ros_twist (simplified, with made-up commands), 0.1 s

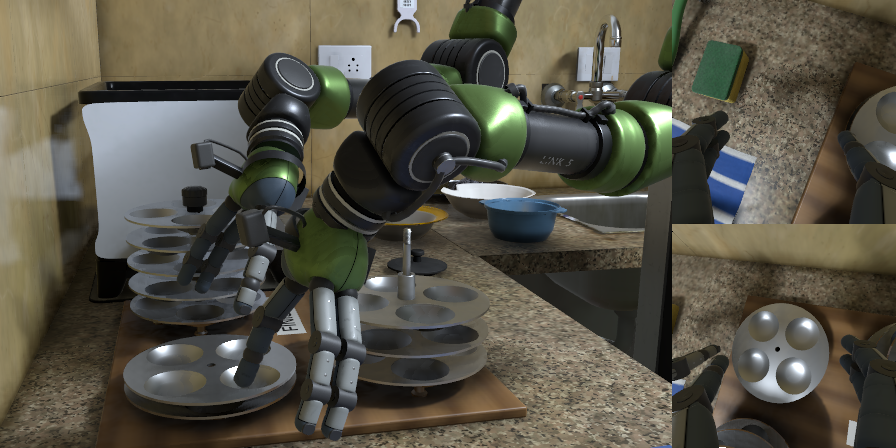R 673 143 962, 48 19 -86, 22 -97 -10, 123, tips 0 -71 145, 12 69 146, -12 69 146. L 651 332 930, 39 21 -90, 23 -97 -13, 120, tips 0 69 145, 12 -68 147, -12 -68 147. Camera 769 871 1188, -28 -93 -22, -96 29 0

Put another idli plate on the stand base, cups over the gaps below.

right_twist: {linear: {x: 0.022, y: -0.004, z: -0.068}, angular: {x: 0.00, y: 0.00, z: 0.00}}
right_gripper: {position: 0.123}
right_thumb: {thumb_x: 0.000, thumb_y: 0.000, thumb_z: 0.000}
right_index: {index_x: 0.000, index_y: 0.000, index_z: 0.000}
right_middle: {middle_x: 0.000, middle_y: 0.000, middle_z: 0.000}
left_twist: {linear: {x: 0.000, y: 0.000, z: 0.000}, angular: {x: 0.00, y: 0.00, z: 0.00}}
left_gripper: {position: 0.121}
left_thumb: {thumb_x: 0.000, thumb_y: 0.000, thumb_z: 0.000}
left_index: {index_x: 0.000, index_y: 0.000, index_z: 0.000}
left_middle: {middle_x: 0.000, middle_y: 0.000, middle_z: 0.000}
